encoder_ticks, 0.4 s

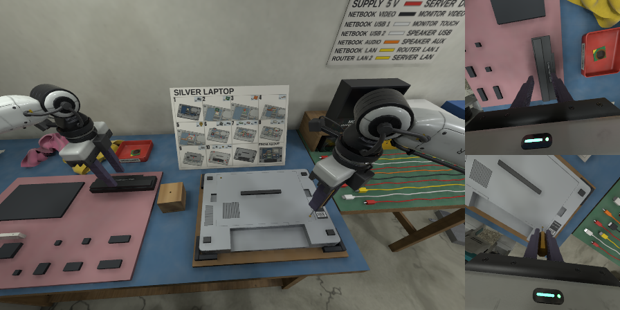R joints 75 55 -71 123 -93 100 -142, 374 -222 939, 0 0 -100, 48 -88 0, 17. L joints 94 61 -100 90 -88 83 -58, 490 376 902, 0 0 -100, 100 5 0, 46. Torso joints 364. Base. Head 0 45. Camera 151 0 1335, 71 0 -71, 0 -100 0
2905,2677,1240,3451,988,3188,433,17,3117,2739,905,3068,1047,2992,1386,46,364,0,0,2048,2047,2560

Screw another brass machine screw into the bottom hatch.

2898,2675,1228,3451,973,3179,243,0,3116,2738,904,3067,1046,2990,1385,46,364,0,0,2048,2047,2560
